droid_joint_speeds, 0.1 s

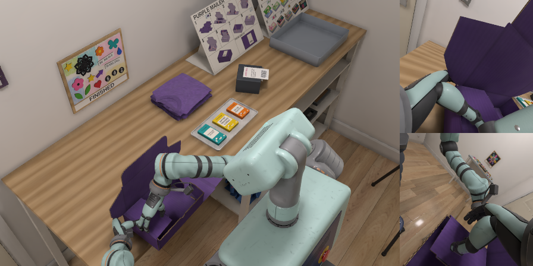R joints 49 12 -40 101 89 -103 10, 391 76 910, 0 -1 -100, -1 100 -1, 54, tips 13 6 104, 18 72 105, 4 72 105. L joints 12 28 -20 107 69 -38 64, 476 85 879, 9 -95 -29, -98 -13 13, 81, tips 12 15 100, 17 -79 106, 3 -90 105. Torso joints 256. Base. Camera -118 451 1974, 45 -52 -73, -76 -65 0

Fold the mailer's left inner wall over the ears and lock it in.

[0.03, 0.01, -0.05, -0.01, -0.02, 0.06, 0.00, 0.33, 0.000, 0.000, 0.000, 0.000, 0.000, 0.000, 0.000, 0.000, 0.000, 0.00, 0.00, 0.00, 0.01, 0.00, 0.00, 0.01, 0.00, 0.000, 0.000, 0.000, 0.000, 0.000, 0.000, 0.000, 0.000, 0.000, -0.001, 0.000, 0.000, 0.00]
